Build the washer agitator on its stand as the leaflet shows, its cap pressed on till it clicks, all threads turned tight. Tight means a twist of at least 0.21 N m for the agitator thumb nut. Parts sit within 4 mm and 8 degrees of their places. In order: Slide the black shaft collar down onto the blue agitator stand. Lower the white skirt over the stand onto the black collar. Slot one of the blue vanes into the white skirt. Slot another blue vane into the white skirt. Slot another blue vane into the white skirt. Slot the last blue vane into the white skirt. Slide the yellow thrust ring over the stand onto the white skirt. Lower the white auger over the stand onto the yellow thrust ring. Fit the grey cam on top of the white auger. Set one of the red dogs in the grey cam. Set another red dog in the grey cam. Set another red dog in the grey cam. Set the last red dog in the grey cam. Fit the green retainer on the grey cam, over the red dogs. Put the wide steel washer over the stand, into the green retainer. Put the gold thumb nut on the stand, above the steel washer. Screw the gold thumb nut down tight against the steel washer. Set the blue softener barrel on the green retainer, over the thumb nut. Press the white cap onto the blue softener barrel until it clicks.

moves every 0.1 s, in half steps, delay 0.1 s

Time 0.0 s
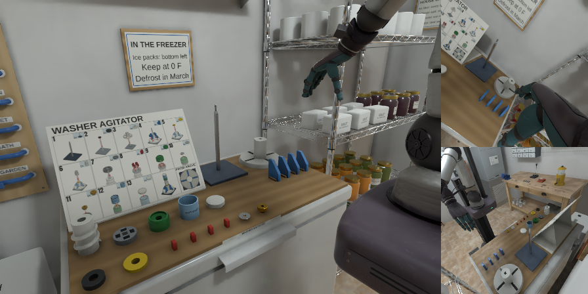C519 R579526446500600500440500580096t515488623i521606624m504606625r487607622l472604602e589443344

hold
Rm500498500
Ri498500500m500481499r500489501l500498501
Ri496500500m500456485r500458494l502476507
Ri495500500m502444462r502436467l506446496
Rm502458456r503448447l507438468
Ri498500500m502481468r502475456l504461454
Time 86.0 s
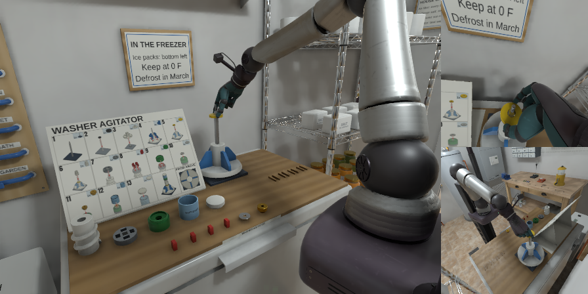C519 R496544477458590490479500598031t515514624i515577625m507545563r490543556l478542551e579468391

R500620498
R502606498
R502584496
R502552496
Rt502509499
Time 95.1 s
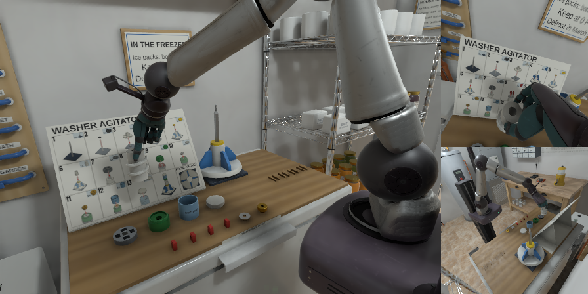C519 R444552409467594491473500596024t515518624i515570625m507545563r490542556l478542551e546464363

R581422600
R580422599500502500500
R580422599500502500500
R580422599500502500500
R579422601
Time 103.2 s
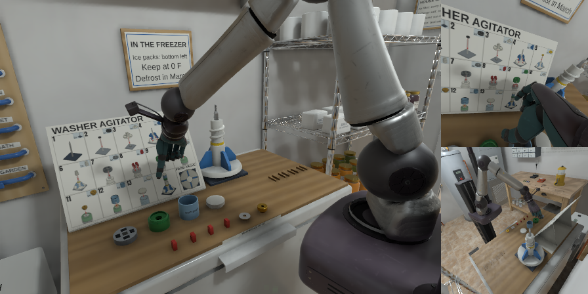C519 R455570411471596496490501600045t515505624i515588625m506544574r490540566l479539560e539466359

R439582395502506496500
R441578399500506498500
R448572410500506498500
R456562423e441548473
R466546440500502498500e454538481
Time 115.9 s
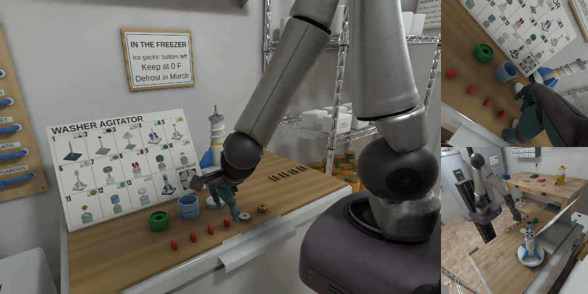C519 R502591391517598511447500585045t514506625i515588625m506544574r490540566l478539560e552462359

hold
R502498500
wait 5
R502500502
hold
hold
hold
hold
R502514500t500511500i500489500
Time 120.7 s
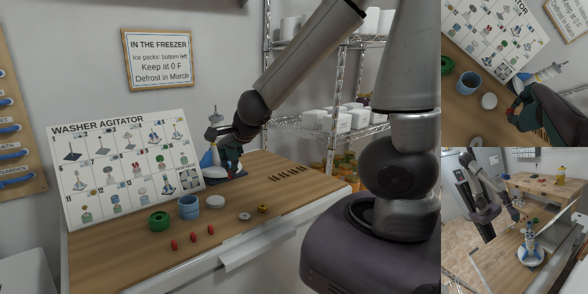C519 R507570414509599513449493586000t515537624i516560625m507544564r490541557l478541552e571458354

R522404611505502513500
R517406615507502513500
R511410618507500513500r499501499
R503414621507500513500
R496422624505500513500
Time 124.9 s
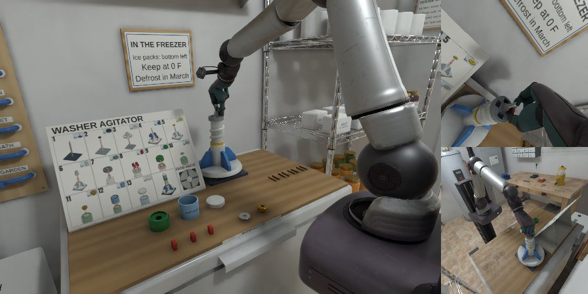C519 R499542478512598515450493586001t516537624i516560625m507545563r490543556l478542551e554465376

hold
hold
Rt503515495i502485495
Rt501507498i501493498
Rt500499500i500501500
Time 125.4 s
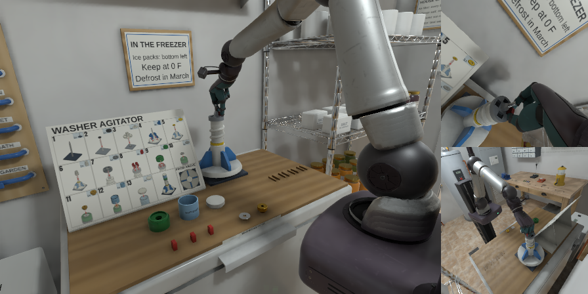C519 R500542478511598516450492586001t516537624i516560625m507545563r490543556l478542551e554465376

R502496498t500497500i500503500
R502474498t500496500i500504500
R502448498t500491500i500507500m500500502r500499502l500499501
R501428490t499493500i499505500m500498507r500500504l501497503
R501424476i499502500m500498507r500499504l500499503
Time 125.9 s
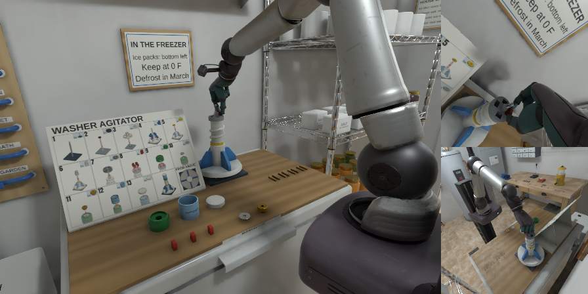C519 R500539478511598516450492586008t516532624i516565625m507545563r490543556l478542551e555464375

R496444443498498502500i499499500m500499507r500497505l501498505
R494472413m500500505r500497504
R492512388496498502500m500500502r500498504l500500503
R491544378496500502500m500500502l500500502
R492568376494500501500r500500502
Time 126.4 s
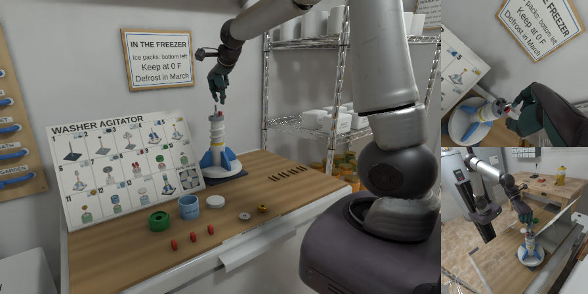C519 R499530467510598515449492586013t515527624i515567626m507543573r490540563l478539557e560461367

R491582378l501500501
R493586381496498502500r500501501l501500501
R493590381496498502500r500501501
R493590383494498501500
R493590383494498501500
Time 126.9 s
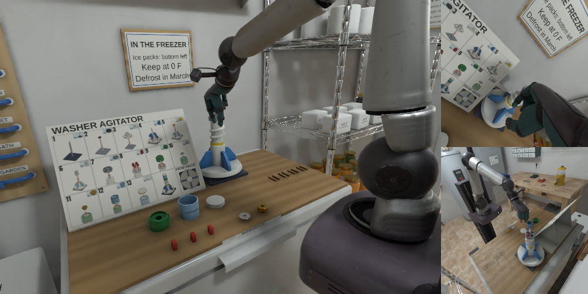C519 R497545443509599512449494586013t515527624i515567626m507543574r490540566l479539559e565459357

R493590383494498503500
R493590383
R491590380496498504500
R491590382494498501500
R491590382494498501500
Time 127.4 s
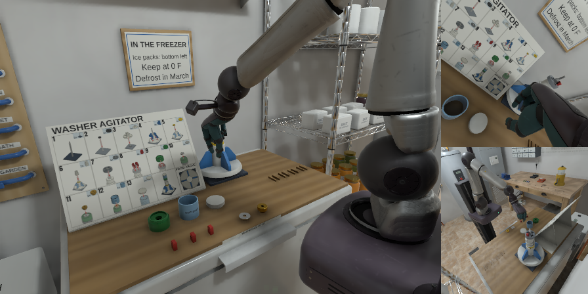C519 R495563420508599509448496585013t515527624i515567626m507543574r490540566l479539559e566458354

R493590383494498501500
R493588384496500504500
R494584389496500504500
R495574403496500504500
R495564417
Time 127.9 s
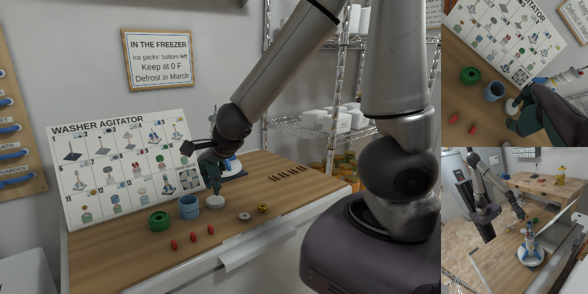C519 R493580397506600506447498585013t515527624i515567626m507543574r490540566l479539559e558460353

R497550435496500502500
R499536454
R501522472
hold
hold
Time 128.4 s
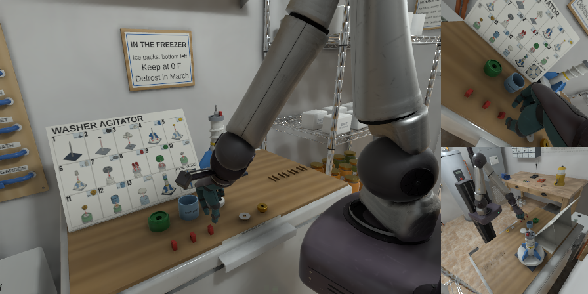C519 R492590385506600504447499585013t515527624i515567626m507543574r490540566l479539559e549462350

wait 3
R502498500
hold
hold
R500512500500498500500
R498526502498496500500
R498536502
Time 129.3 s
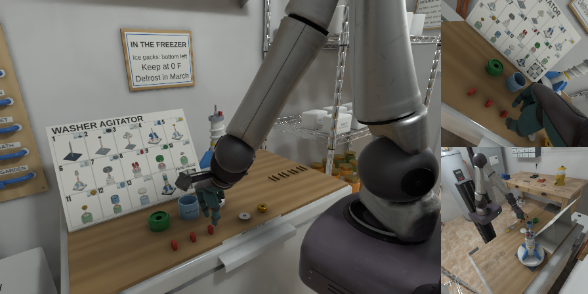C519 R492592384506600504446500584013t515527624i515567626m507543574r490540566l479539559e546463350

R500536502
R502526500
hold
hold
hold
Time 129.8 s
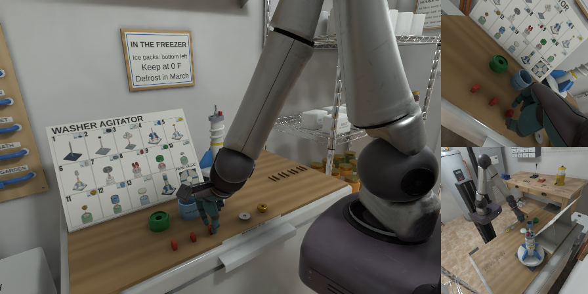C519 R491597384506600503445501584013t515527624i515567626m507543574r490540566l479539559e541465350

hold
Rt500505500i500494500
hold
Rt500505500i501494500
Rt500505500i501494500
Rt500504500i501494500
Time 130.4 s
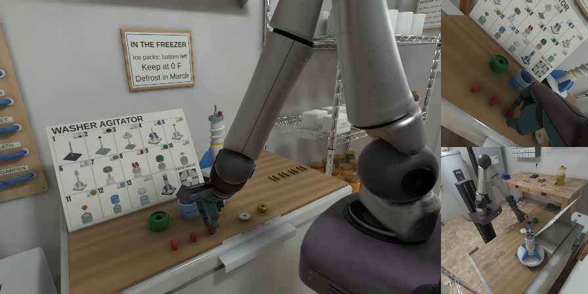C519 R491597384506600503445500584006t515531624i515561626m507543574r490540566l479539559e541465350

Rt500505500i501494500
Rt501506498i501494498
Rt501512496i502488495m500500497r500500497l500500498
R502496502t502518493i503483492
R503476508m500500497r500500497l501500497
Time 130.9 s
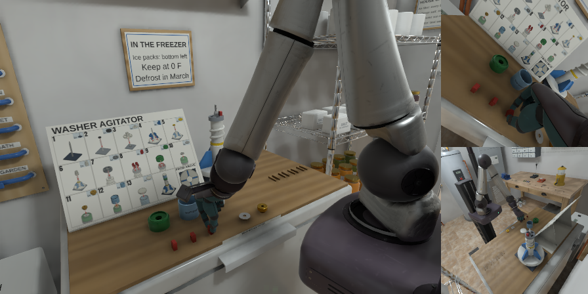C519 R491597384506600503445500584002t515534625i516558626m507543573r490540565l479539559e541465350

R504452519502502502500t502518494i503483494m500500497r500500497
R506434541502518504500m500500497l501501498
R509428563503536506500i501482493m500500497r500500497l500500498
R510426588503552508500m500500497r500500497l500500498
R513422604505560511500
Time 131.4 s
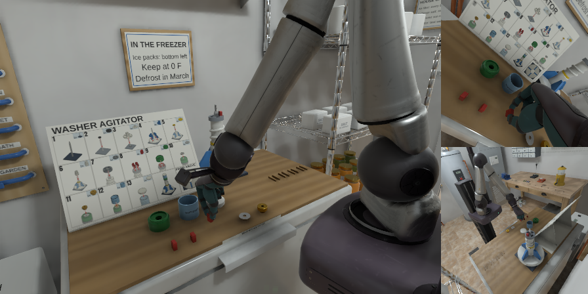C519 R491588391504600504455498589001t514535624i516558626m507543568r490540560l479540555e551462352

R513418616507564511500m500500497r500501497l500501498
R515416620509566511500
R515416620509566509500
R515418620509566509500t503517494m500501498r500501499l500501498
R515418620511566507500
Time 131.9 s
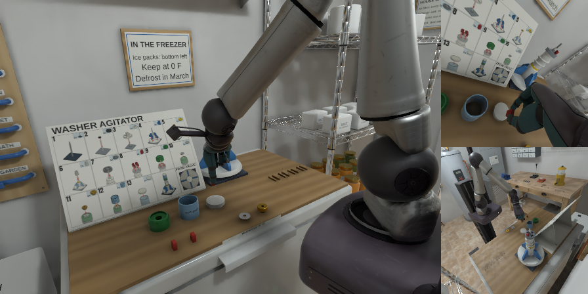C519 R493573411499600507492493599001t515535624i516558626m507543565r490541557l479541552e554461354

R515418620511566507500
R513416620513566506500t503517494m500501499r499501499
R513416620513566506500
R513416620514566504500
R513416620514566504500
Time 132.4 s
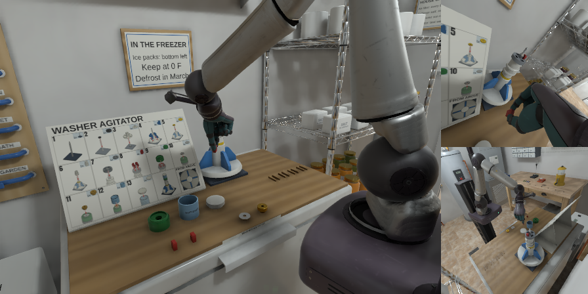C519 R495557435500599515536486592002t515534624i516558626m507545563r490542556l478542551e549463357

R513416620514566502500
R511418620514564502500
R511422616512562499500
R510428606512558499500
R509448585510548499500
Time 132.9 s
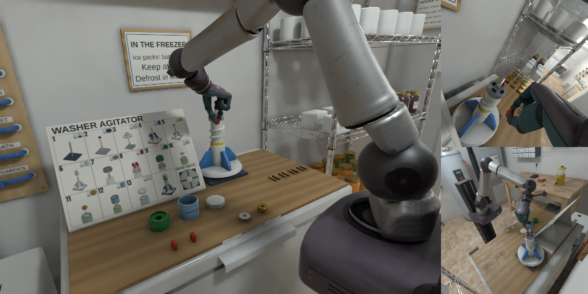C519 R497541459507597522572480566002t515534624i516558626m507545563r490542556l478542551e535470367

R505470563508536499500
R506496539
R504514521
R505518509
hold
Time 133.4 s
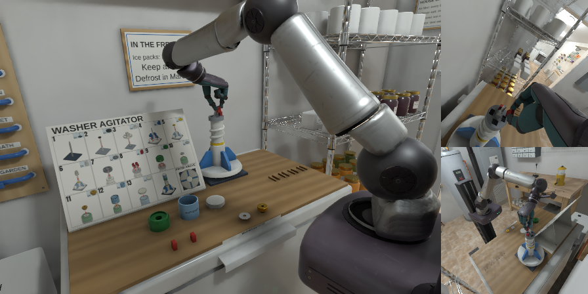C519 R498536471513596524585476546002t515534624i516558626m507545563r490542556l478542551e525479377

hold
hold
hold
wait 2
R502502498504506504500
R500506496509512511500
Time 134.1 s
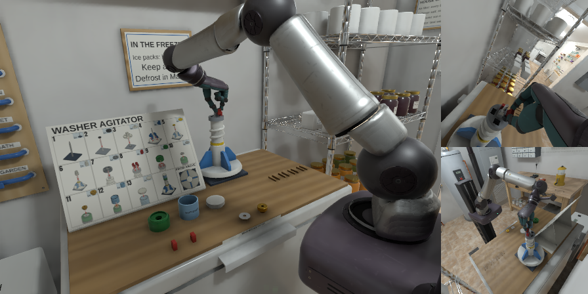C519 R498537472513596525585476546002t515534624i516558626m507545563r490542556l478542551e525480377

R500508496510516515500
R501510494509514513500
R501508494503508508500
R501506494497502506500
R500504496492500503500
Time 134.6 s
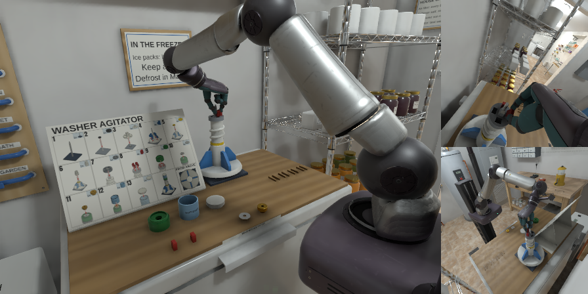C519 R497539471509595529590480538002t515534624i516558626m507545563r490542556l478542551e525480376

R504504500485498504500
R506504505481496506500
R507504509477496508500
R507504511475494509500
R507504511475492509500
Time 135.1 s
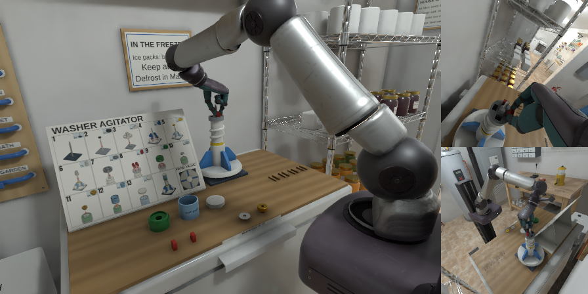C519 R497540471505598518590488541002t515534624i516558626m507545563r490542556l478542551e526480380

R509506511475488511500
R509508509475486511500
R509506509479488510500
R507504507485492506500
hold
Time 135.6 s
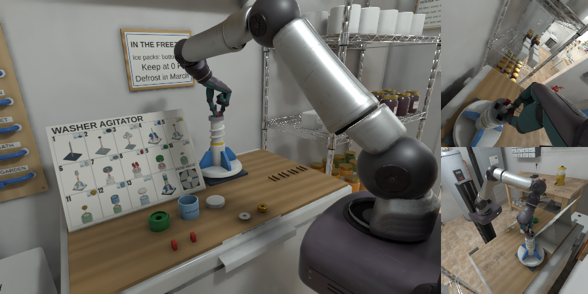C519 R498542472498600503588500548002t515534624i516558626m507545563r490542556l478542551e529480385

hold
hold
hold
Rt502511497i502490497
Rt500502500i500498500
Rt500498500i500502500
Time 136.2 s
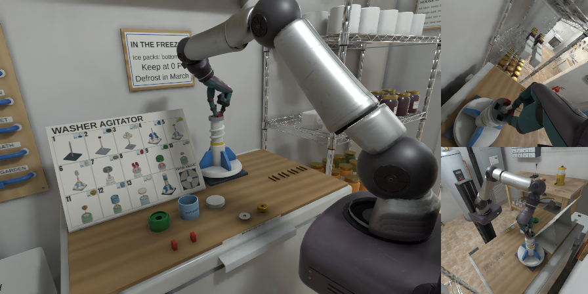C519 R498542473497600499587503550003t515533624i516557626m507545563r490542556l478542551e530481386

R502498500t500497500i499504500
R502474498t500493499i499509499m500500502r500499501l500499501
R502446498t500493499i499510499r501497503
R501424490500496500500t500497500i499506500m500499507r500499506l501498505
R499422476498492500500i500502500m499499508r500499505l501499504
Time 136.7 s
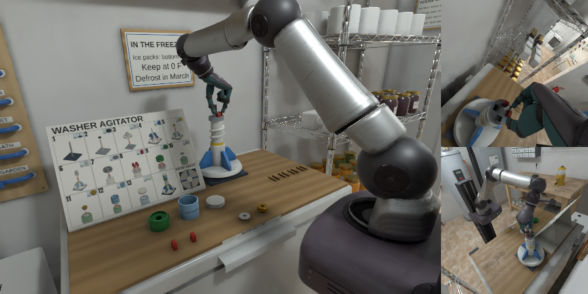C519 R498537473497600499587503550015t515526624i515567625m507545564r490540558l478541552e530480386

R492444445496480498500
R485472414494468495500i500499500m499501503r500500502l500500502
R480510391493454493500i500499500m500500502r500500502e547442425
R479540381491444491500m500500502r500500502l500500502
R479564379491440489500r500500502
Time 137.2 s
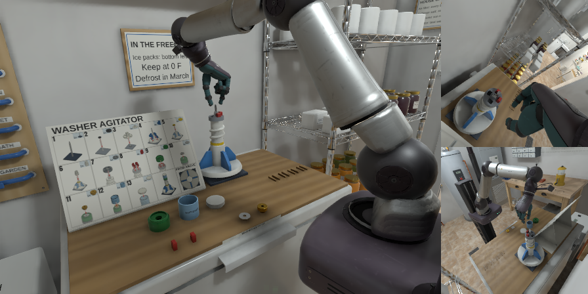C519 R496530460500600496576503565014t515527625i515568625m506544572r490540563l478539557e535473377

R479580379491438489500m500500502r500500502l500500502
R477586379493438489500r500500502
R479590379493440489500
R479590379495440487500l501500501
R479590379495440487500
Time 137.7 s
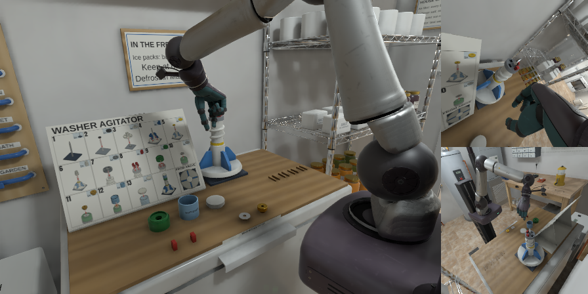C519 R491546436510599493544502590014t515527625i515567625m506544574r490540566l478539559e544465365

R479590379497440488500
R477590377497440488500
R479590377499440488500
R479590377500440486500
R479592377502440486500
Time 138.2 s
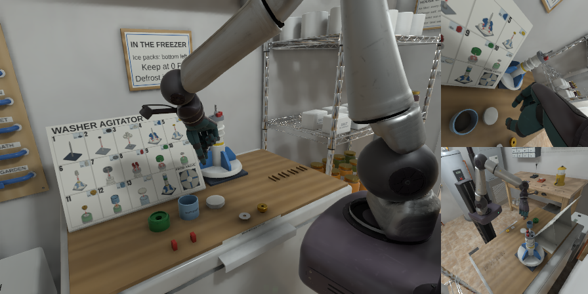C519 R487564412521598498505501600014t515527625i515567625m506544574r490540566l479539559e546464358

R479590379502440486500
R479588379503440488500
R483586383503442488500
R486576394503448490500
R488566410503456492500
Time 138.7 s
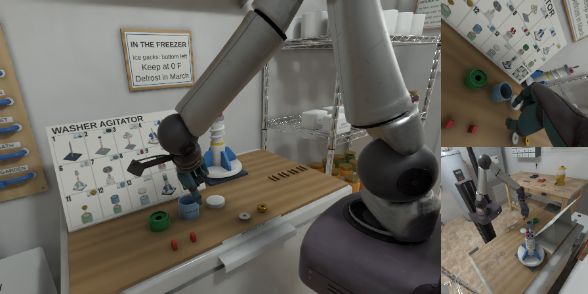C519 R483582389528595511465500594014t515527625i515567625m506544574r490540566l479539559e541465353

R490550430503466494500
R494538449502476496500
R497522470
hold
hold
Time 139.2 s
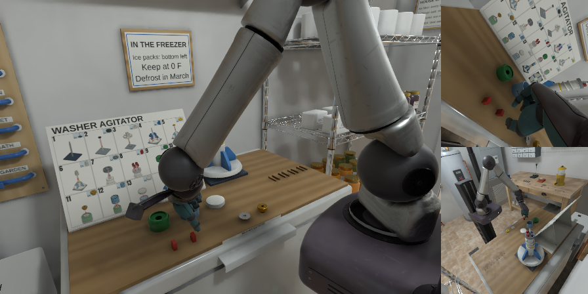C519 R481591378529594518447500585014t515527625i515567625m506544574r490540566l479539559e534469349

R502500498
hold
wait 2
R500512500500498500500
R498526498
R498536498
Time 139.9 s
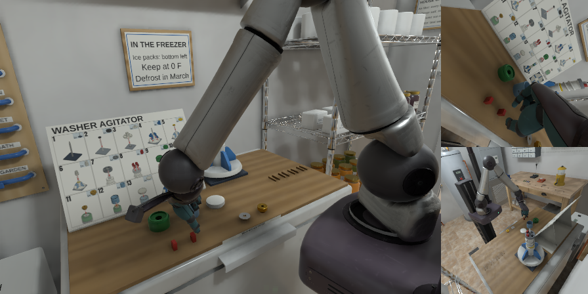C519 R481592377529594518447500585014t515527625i515567625m506544574r490540566l479539559e533469348

R500536498
R502524500
hold
hold
hold
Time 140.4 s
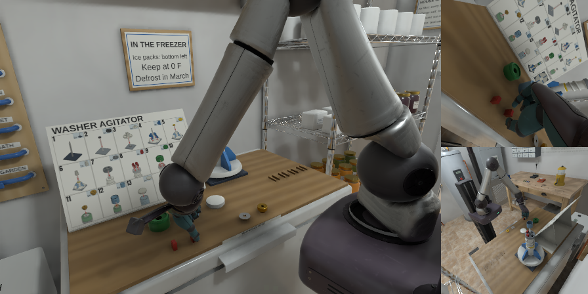C519 R480597377529594518446500584014t515527625i515567625m506544574r490540566l479539559e529472347

hold
R502500500t500506500i500496500
hold
Ri500495500
Rt500505500i500495500
Rt500505500i500495500
Rt500505500i501495500
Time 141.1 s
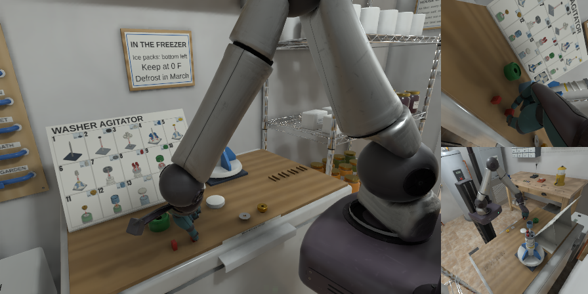C519 R480597377529594518446500584005t515533625i515562625m506544574r490540566l479539559e528472347

Rt500503499i500497499
Rt501509497i502491497m500500498r500500498l500500499
Rt502515494i503485494m500500497r500500497l500500497
Rt502517494i503484494
R504486504t502517494i502483494m500500497r500500497
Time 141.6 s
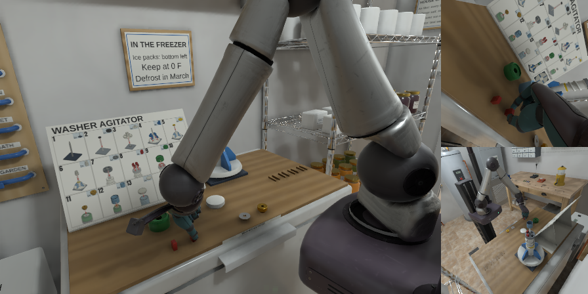C519 R480597377529594518446500584001t515535624i516559625m506544573r490540565l479539558e528472347

R503462510498502498500m500500497r500500497l501501498
R507438531496496498500t502517494m500500497l501501498
R510424557492486497500i503484494m500500497r500500497l501501498
R515420584489474495500m500500497l500500498
R517416604485470494500m500500497r500501497l500500498
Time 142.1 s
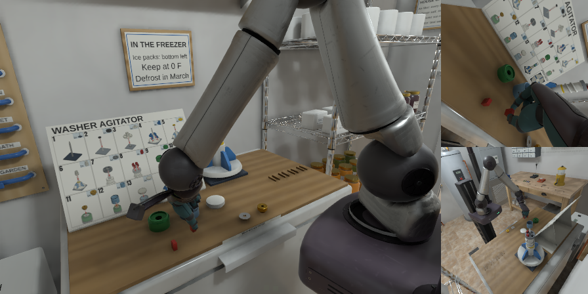C519 R480590381530594517445502583001t515535624i516559625m506544568r490540561l479540555e535468350

R515412616481468494500
R517410623479470494500m500500497r500501498l500501498
R516410625476470495500
R518410625476470497500
R518408627476468501500m500501498r500501499l500501499
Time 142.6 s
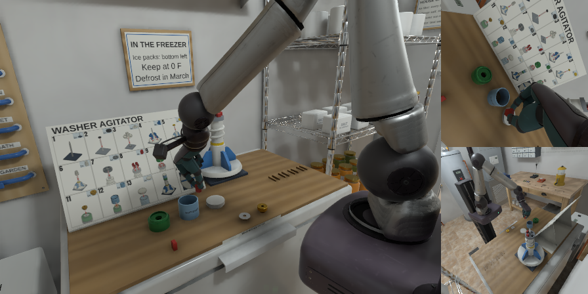C519 R483574402531594511430515570001t515535624i516559625m506544564r490541557l478541552e552462359

R520408627477466506500
R520408625479462512500
R522410625482456518500r499501499
R523412623483448524500
R524412625484438532500
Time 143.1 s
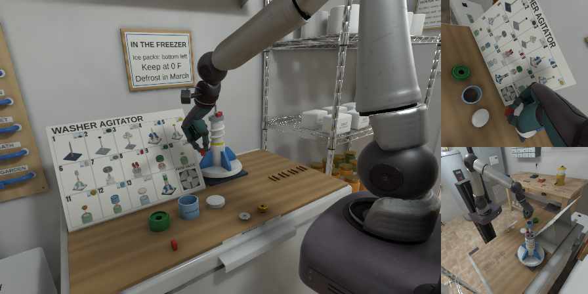C519 R486557426527596503416522549002t515535624i516559625m506545562r490542556l478542551e561461368

R526412626488432537500
R526414628493432542500e548536610
R528416630497434542500
R528420632504438541500
R528426632506438539500
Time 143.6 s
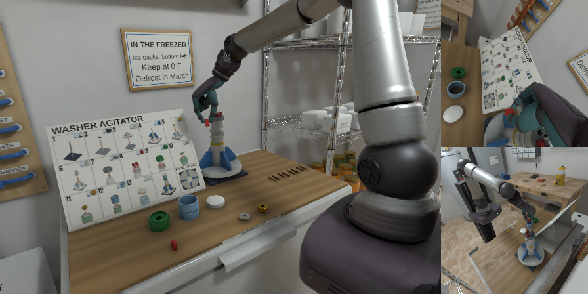C519 R489540451504600501400504508002t515535624i516559625m506545562r490542556l478542551e569466386

R526434632506436537500
R525452621504438533500
R521472601505444527500
R518504572506458521500
R510536539506472515500
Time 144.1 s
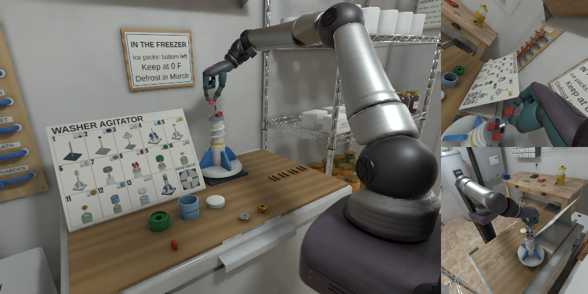C519 R492528476479598500408480467002t515535624i516559625m506545562r490542556l478542551e572484412

R504554517t503517494r500501500
R502556504
R500542500
R500526498500498500500
hold
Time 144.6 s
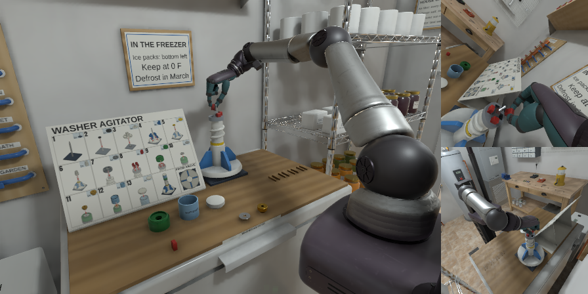C519 R493536481473596500414475456002t516535624i516559625m506545562r490543556l478542551e572492419

hold
hold
R500498496
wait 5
R500498496
hold
hold
R500498496
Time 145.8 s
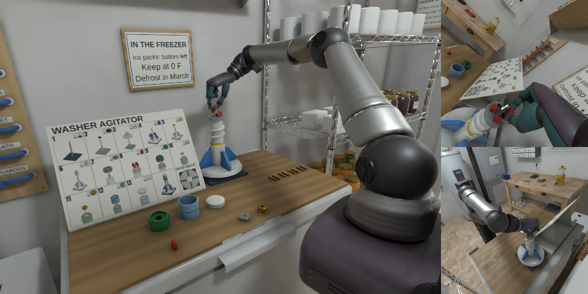C519 R493537481473596500414475455002t516535624i516559625m506545562r490543556l478542551e572493420

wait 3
R502500498500500502500
R504506498498500504500
R504510500495500506500
R504512500
R504510502
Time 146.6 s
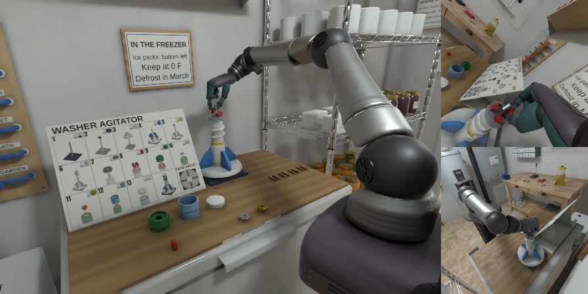C519 R493538481471596498414473456002t516535624i516559625m506545562r490543556l478542551e572493420

R504506502504500500500
R504504502508498499500
R502504498514498498500
R501504494521498496500
R499504490525498495500
